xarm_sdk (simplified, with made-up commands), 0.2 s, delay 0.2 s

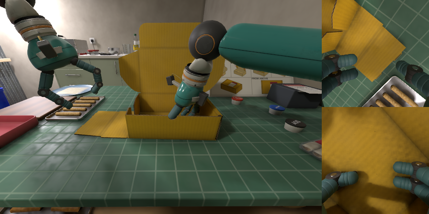R 525 -59 4, 24 14 -96, 71 -70 8, 47, tips 0 -32 128, 12 32 130, -12 32 130. L 504 208 97, 5 -32 -95, -52 80 -29, 55, tips 0 40 140, 12 -33 132, -12 -32 132. Base. Head 0 26. Camera 194 0 218, 90 0 -43, 0 -100 0
right.set_servo_cartesian([525.0, -59.0, 3.9, 175.5, -15.5, 46.7])
right.set_gripper_position(317)
right.move_thumb(0.0, -32.0, 127.8)
right.move_index(11.5, 31.9, 130.5)
right.move_middle(-11.5, 32.4, 129.5)
left.set_servo_cartesian([504.1, 208.4, 96.8, -162.7, -7.1, -149.2])
left.set_gripper_position(373)
left.move_thumb(0.0, 39.8, 140.1)
left.move_index(11.5, -32.8, 132.5)
left.move_middle(-11.5, -32.3, 132.0)
base.move(0.0, 0.0, 0.0)
head.move(0.0, 25.7)

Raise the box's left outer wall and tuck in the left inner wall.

right.set_servo_cartesian([514.1, -65.6, -4.3, 175.6, -15.0, 46.5])
right.set_gripper_position(329)
right.move_thumb(0.0, -34.0, 129.8)
right.move_index(11.5, 32.1, 130.5)
right.move_middle(-11.5, 31.7, 131.4)
left.set_servo_cartesian([508.8, 208.4, 83.8, -164.1, -4.8, -152.9])
left.set_gripper_position(327)
left.move_thumb(0.0, 32.9, 130.0)
left.move_index(11.5, -32.4, 130.5)
left.move_middle(-11.5, -31.6, 131.0)
base.move(0.0, 0.1, 0.0)
head.move(0.1, 25.7)
